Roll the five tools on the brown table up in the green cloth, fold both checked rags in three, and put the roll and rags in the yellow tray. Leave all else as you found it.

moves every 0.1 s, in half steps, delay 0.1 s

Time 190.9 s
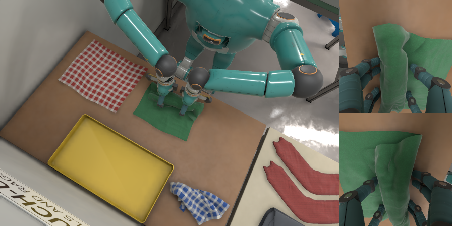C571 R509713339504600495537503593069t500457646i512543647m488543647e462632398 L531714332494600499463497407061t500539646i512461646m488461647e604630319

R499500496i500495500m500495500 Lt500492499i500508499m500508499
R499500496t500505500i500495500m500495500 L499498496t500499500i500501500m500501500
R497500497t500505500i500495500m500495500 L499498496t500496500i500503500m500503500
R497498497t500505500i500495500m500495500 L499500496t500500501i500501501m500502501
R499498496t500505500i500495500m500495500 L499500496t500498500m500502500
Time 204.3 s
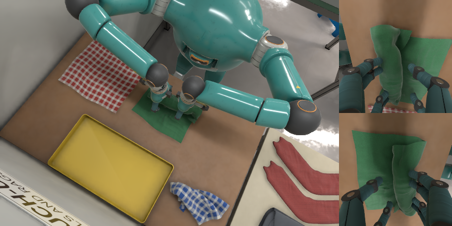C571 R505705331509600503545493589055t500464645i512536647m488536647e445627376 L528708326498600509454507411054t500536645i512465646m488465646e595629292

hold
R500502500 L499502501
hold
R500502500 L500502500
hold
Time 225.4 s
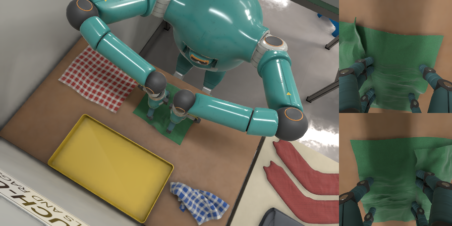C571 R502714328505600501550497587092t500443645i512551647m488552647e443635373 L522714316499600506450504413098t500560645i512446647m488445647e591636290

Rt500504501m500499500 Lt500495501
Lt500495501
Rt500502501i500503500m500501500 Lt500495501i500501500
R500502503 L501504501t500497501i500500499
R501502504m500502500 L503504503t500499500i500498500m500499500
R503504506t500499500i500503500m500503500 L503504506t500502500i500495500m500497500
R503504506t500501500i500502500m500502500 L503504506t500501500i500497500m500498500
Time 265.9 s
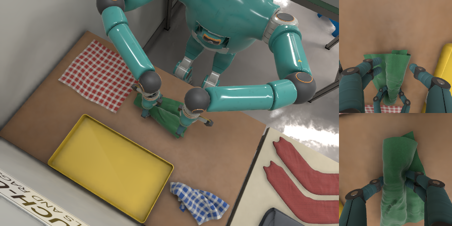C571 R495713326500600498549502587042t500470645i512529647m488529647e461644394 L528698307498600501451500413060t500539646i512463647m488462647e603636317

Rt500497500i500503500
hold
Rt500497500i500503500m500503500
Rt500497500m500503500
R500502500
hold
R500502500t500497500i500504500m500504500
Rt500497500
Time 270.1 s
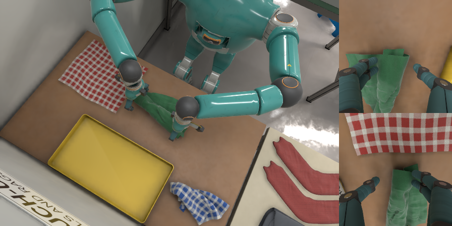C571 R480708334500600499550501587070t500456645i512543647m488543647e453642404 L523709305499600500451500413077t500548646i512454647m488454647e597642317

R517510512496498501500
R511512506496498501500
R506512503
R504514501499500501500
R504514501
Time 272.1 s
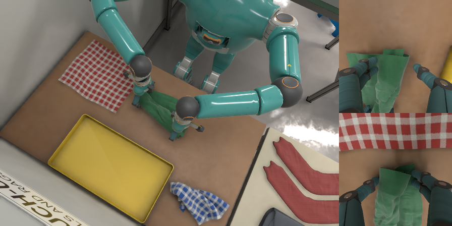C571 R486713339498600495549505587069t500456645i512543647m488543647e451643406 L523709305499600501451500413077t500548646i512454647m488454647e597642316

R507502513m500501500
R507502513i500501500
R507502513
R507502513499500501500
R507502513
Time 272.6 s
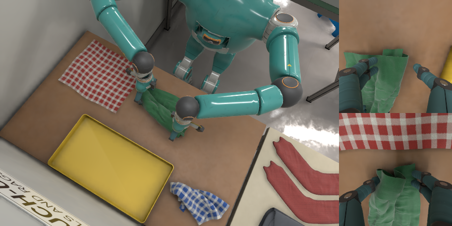C571 R488713343498600495549505587069t500456645i512543646m488542646e450643408 L523709305499600501451500413077t500548646i512454647m488454647e597642316

R506502511m500502500
Ri500500501
Rm500503500
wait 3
Rt500497500i500504500m500504500
hold
Ri500505500m500504501
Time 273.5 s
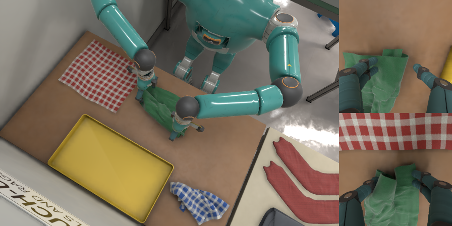C571 R489713345498600495549505587071t500456645i512543647m488545646e449642409 L523709305499600501451500413077t500548646i512454647m488454647e597642316

R500502500
Rt500497500i500506500m500505500
R500502500i500506500m500504500
Rm500504500
hold
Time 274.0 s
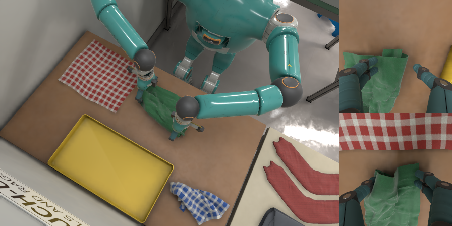C571 R489713344498600495549505587081t500452645i512550647m488550647e449642409 L523709305499600501451500413077t500548646i512454647m488454647e597642316

Rt500497500i500504500m500504500
Rm500504500
R500500500t500495500i500505500m500507500
Ri500504500
R500502500
Ri500498500m500502499
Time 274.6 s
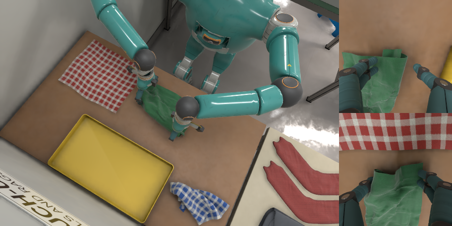C571 R489713345498600495549505587093t500446645i512556647m488556647e449642409 L523709305499600501451500413077t500548646i512454647m488454647e597642316

Rt500497500i500499500m500504499
hold
Rt500495500i500503500m500506499
Ri500504500m500502500
Rm500499501
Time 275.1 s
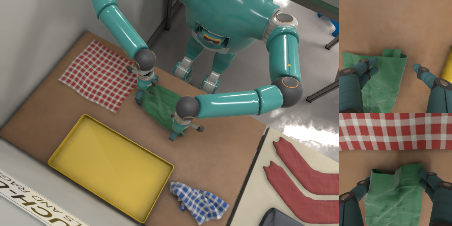C571 R489713345498600495549505587099t500442645i512557647m488561646e449643409 L523709305499600501451500413077t500548646i512454647m488454647e597642316

Ri500503500
Rt500497500i500505500m500500501
Ri500505500m500501500
hold
Rm500501500
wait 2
Ri500500499
Rm500499500
hold
R499498496500500500500t500502500i500498500
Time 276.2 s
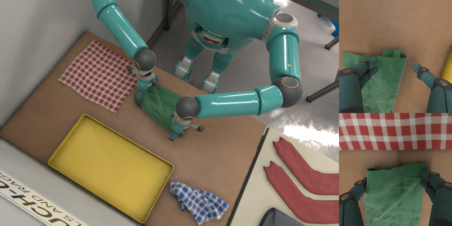C571 R489713345498600495549505587107t500438645i512563646m488561647e449643409 L523709305499600501451500413077t500548646i512454647m488454647e597642316

R496490490503502497500t500506501i500495502m500496501
R492484486t500508501i500493502m500494501
R490482484503500497500 L499498501499498499500
R493486487503500497500t500503500i500497500m500497500 Lt500499500
R494492489t500497499i500503499m500502499
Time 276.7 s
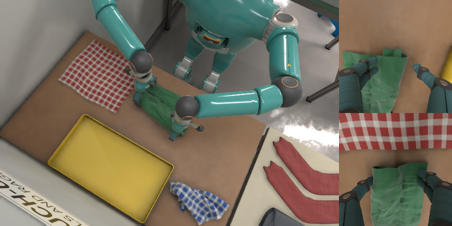C571 R487710342500600497549502587094t500445646i512557648m488556647e450642408 L523709305500600500451500413077t500548646i512454647m488454647e597642317

R496494493t500498500i500500499m500499500 Lt500497500i500501500m500501500
R496496493501500501500t500499499i500499499m500499499 Lt500494500i500504500m500504500
R496496493t500504500i500496500m500496500 L501500501t500499500i500501500m500501500
R497496491501500499500t500505500i500495500m500496500
R496496493t500504500i500495500m500495500 Li500500499
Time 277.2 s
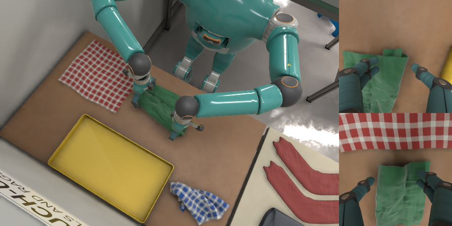C571 R486708340500600499550501587092t500445646i512555647m488554647e451642406 L523709305500600500451500413071t500544646i512456647m488456647e597642317

R496496493i500495500 L499500501
R496496493t500506500i500495500m500496500 Lt500499500i500501500m500501500
R497496494t500501500i500495500m500495500 Lt500499500
R497498494501500499500t500507500i500495500
R499502493t500501500i500495500m500495500
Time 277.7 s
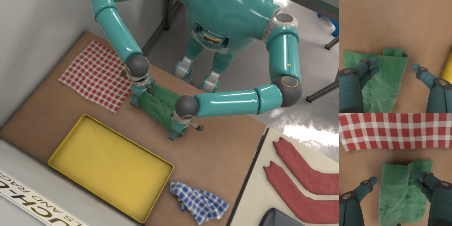C571 R485707338501600499550501587080t500451646i512548647m488548647e452642405 L523709305500600500451500413072t500545646i512456647m488456647e597642317

R499504493t500507500i500495500m500495500 L500502500
R497506494t500501500i500495500m500495500
R497506494t500507500i500495500m500495500 L499502501t500498500i500502500m500501500
R497504494t500501500i500495500m500495500 L499502501t500494500i500505500m500504500
R499506496t500504500i500496500m500496500 L500506500t500499500i500501500m500501500
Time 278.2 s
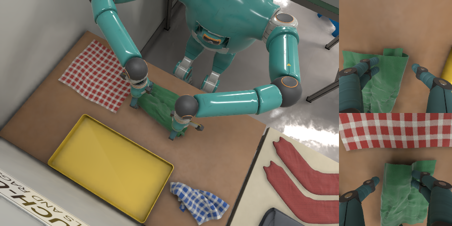C571 R485709336501600500550500587067t500457646i512541647m488541647e452643404 L523709306500600500451500413070t500544646i512457647m488456647e596642317

R499510499499500501500t500501500i500499500m500499500 L500510500
R500512500t500506499i500496499m500496499 L500514500
R500514500t500501500i500499500m500499500 L499516501
R500514500t500504500i500496500m500496500 L499516501m500500499
R500514500499500501500t500501500i500500501m500500501 L500514500
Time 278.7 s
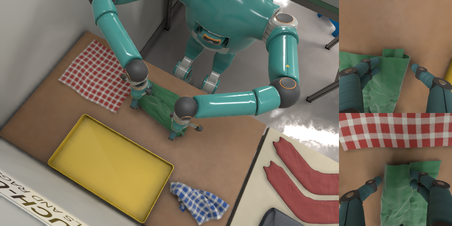C571 R484712336500600499550501587059t500461645i512537646m488537646e452645404 L523712306500600500451500413068t500543646i512458647m488458647e596643316

R500512500 L500510500
Ri500501500m500501500 L500506500
hold
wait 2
Rt500504500i500497500m500497500 Lt500498500i500502500m500502501
R501500501t500511498i500492499m500491499 L501502501t500490499i500507499m500507500
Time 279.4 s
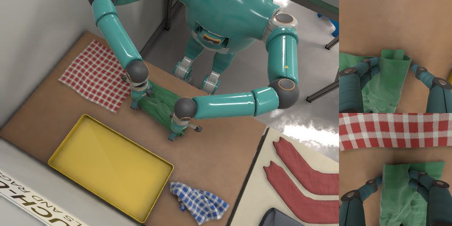C571 R484713336500600498550501587058t500462645i512537647m488537647e452646403 L523714306500600500451500413068t500543646i512458647m488458646e596644316

R500502503t500519496i500486497m500485497 Lt500495500i500505500m500505500
R500502503501500499500t500522494i500482496m500482496 L503502503t500497500
R501502501t500518495i500484497m500485497 L501500504501500499500t500491498i500509499m500509499
R501502501t500508499i500491499m500491499 L500502503t500482496i500514498m500515498
R503502503t500501501i500497500m500497500 L500502503t500477494i500518497m500518497
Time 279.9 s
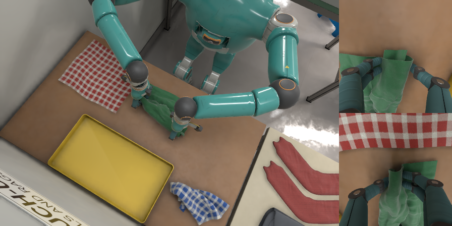C571 R485714336501600499550501587017t500485640i512519643m488519643e452646404 L523715306500600500451500413055t500536645i512464646m488464646e596644316

Rt500492504i500504502m500504502 L503502503t500482495i500516497m500516497
R501500501t500488504i500508503m500508503 L503502503t500489498m500511498
R500502503t500488504i500509503m500509503 L501504501t500497501i500505500m500506500
R501502504t500494502i500504502m500504502 L501504501t500501502i500501501m500502501
Ri500503502m500502501 L503504503t500507503i500496502m500497502
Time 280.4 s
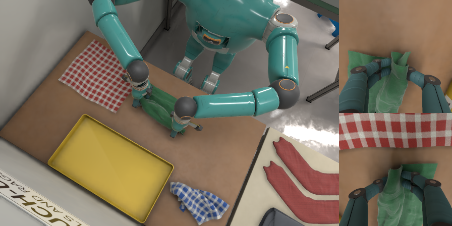C571 R485714337501600499549501587027t500477644i512521645m488522646e452646404 L523715307500600501451501413012t500513640i512484643m488483643e596645316

Rt500503500i500500501m500499500 L501504504t500509504i500494503m500494503
R501504501t500512497i500493499m500492498 L501504504t500510504i500493503m500493503
R501504504t500519493i500487496m500486496 Lt500502502i500497502m500497502
R501502504t500520492i500485495m500484495 L503506503t500496499i500501500m500501500
Rt500515494i500487496m500487496 L503506503t500489497i500506499m500506499
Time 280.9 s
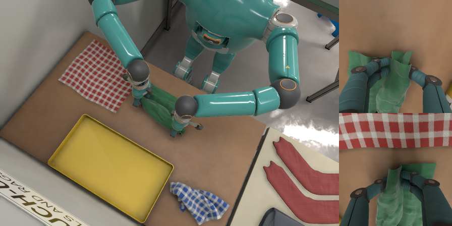C571 R485714338501600499549501587015t500485643i512516645m488517645e451646404 L524715308500600500451500413024t500522645i512481645m488481645e597644316

R501502501i500491498m500491498 L504504504t500482493i500512496m500512496
R501502501t500508498m500491498 Lt500482493i500513496m500513496
R501502501i500492498 L501502504t500486494i500511496m500512496
R503502503t500510496i500492497m500490496 L501502504i500509497m500510497
Ri500491497m500489496 Lt500491497i500509498
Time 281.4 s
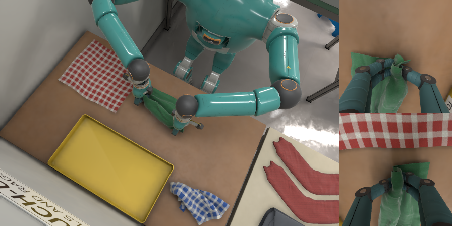C571 R486714338501600499550501587000t500493641i512509644m488510644e451646405 L524715309500600501451501413000t500507640i512490643m488490643e598644316

R500502503t500511496i500490497 L501504501m500509497
R500502503t500511495i500490496 L503504503t500490496i500509497
R501504504m500488496 L503504503t500489495i500510497m500510497
Rt500512494i500489495m500487495 L503504503t500488495i500510496
R500502503
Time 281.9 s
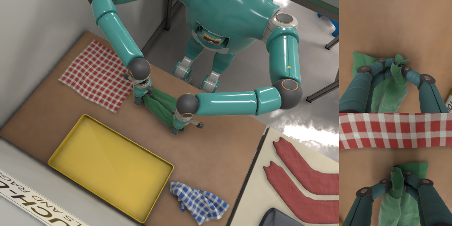C571 R486714339501600499549501587000t500493642i512508644m488510645e451646405 L525715310500600500451500413000t500507641i512491644m488492643e598644316

L501504501t500487494i500511496m500510496
hold
R500504500 L501504501
Lm500511496
hold
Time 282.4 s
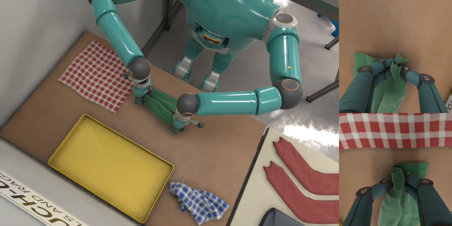C571 R486714339501600499549501587000t500493642i512508644m488509645e451646405 L525715310500600500451500413000t500507642i512492644m488492644e598644316

Lt500486493
Li500512495
hold
hold
Lm500511495
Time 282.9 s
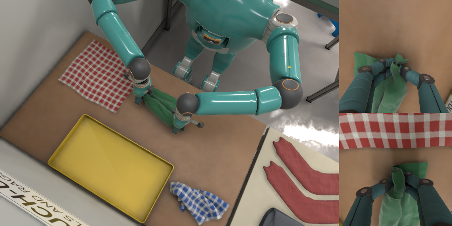C571 R486714339501600499549501587000t500493642i512508644m488509645e451646405 L525715310500600500451500413000t500507642i512492645m488493644e598644316

hold
R500500500 L500502500501502501500
R499496499500502500500 L501496499
R496486496501504499500 L501488499500504500500
R496474493503506500500 L501476499500506500500
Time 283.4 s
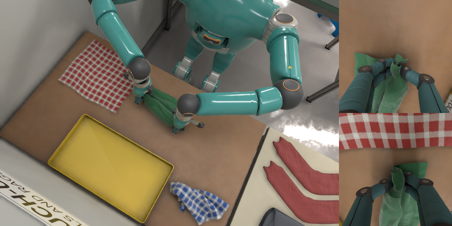C571 R486713339501600499550500586000t500493642i512508644m488509645e451646405 L525715310500600501450501413000t500507642i512492645m488493644e599644316

R494464489 L503464497503504500500
R493460484503500497500 L503458494
R492460480504498496500 L502458493503500497500
R493460479504498499500 L500458492503498497500
R493458479504498499500 L499456490504498499500
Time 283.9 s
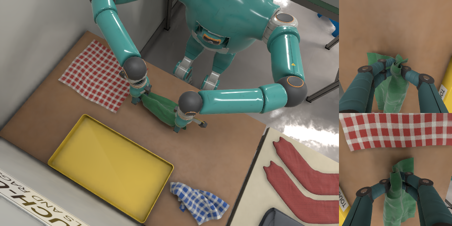C571 R484703335502600502551497586000t500493642i512508644m488509645e453643403 L525705309501600503448503414000t500507642i512492645m488493644e599641316

R493458479506496497500 L500456489506498497500
R492462480506498497500e520486483 L500460489506498497500
R493468482504498499500e520486483 L499466490504498496500
R495474486503498497500e516488487 L499474493503498497500
R496482490e510494490 L499482496
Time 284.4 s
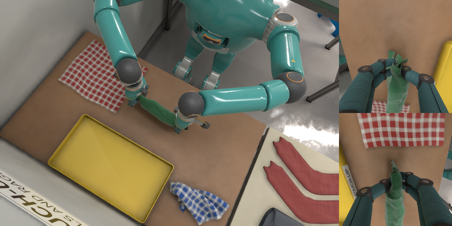C571 R483693330504600507549492587000t500493642i512508644m488509645e458640398 L525694306503600507450508414000t500507642i512492645m488493644e597637318

L500492497
R500498497
hold
R500500500
hold
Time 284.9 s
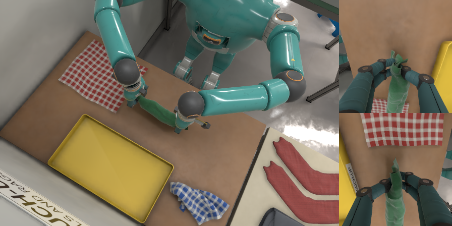C571 R482691329505600507549491587000t500493642i512508644m488509645e460639397 L525693306503600508450508414000t500507642i512492645m488493644e596637319

L500498500
L500498500501500499500
hold
hold
hold
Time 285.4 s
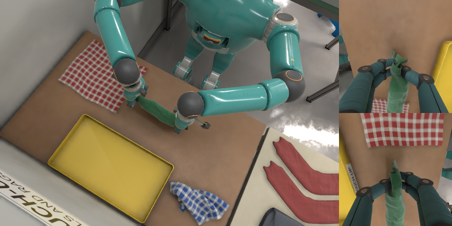C571 R482692329505600507549492587000t500493642i512508644m488509645e460639397 L525692306504600508450509414000t500506642i512492645m488493644e596637319

hold
hold
hold
hold
hold
